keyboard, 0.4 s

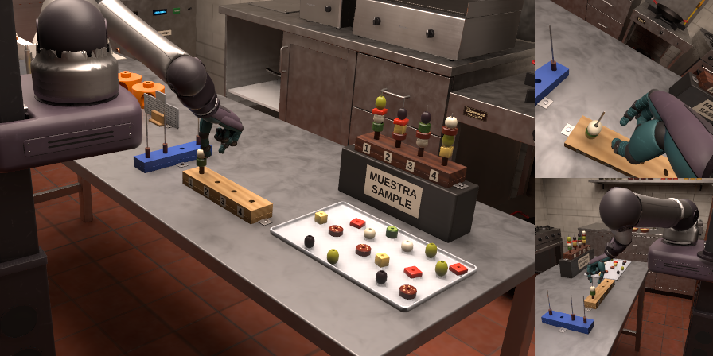R -92 556 1385, -13 98 16, 76 0 65, 12, tips 15 29 124, 15 67 125, 7 45 63, -10 43 57, -22 41 52. Base. Camera 657, 2 41 91, 100 -5 0

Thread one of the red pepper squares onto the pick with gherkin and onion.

> d86 f1 s40 q2 z7 middle -1 0 8 ring 0 -1 4 little -1 0 4
